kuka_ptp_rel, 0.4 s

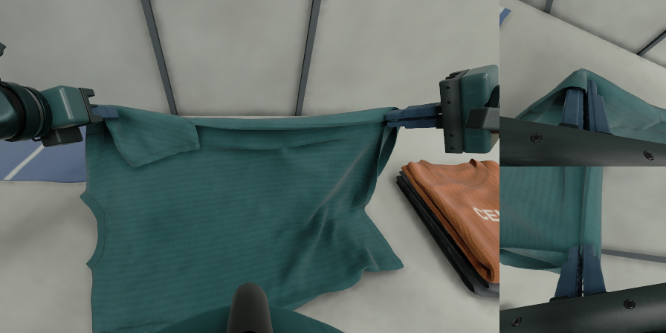R joints 86 89 -72 126 96 -41 88, 464 -264 1090, 70 52 -50, 35 36 86, 4. L joints 85 81 -69 136 55 -58 -109, 475 260 1093, 86 -19 -48, -7 -96 26, 3. Torso joints 353. Base. Head 0 42. Camera 113 0 1288, 74 0 -67, 0 -100 0

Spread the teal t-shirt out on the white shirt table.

R: PTP_REL {A1 0.38, A2 -0.46, A3 1.53, A4 -0.46, A5 0.82, A6 -1.62, A7 0.24}
L: PTP_REL {A1 1.55, A2 -0.26, A3 0.53, A4 -0.54, A5 2.09, A6 -1.01, A7 -1.02}
L: GRIP(5.4)
SET_torso({t1 -10.6})
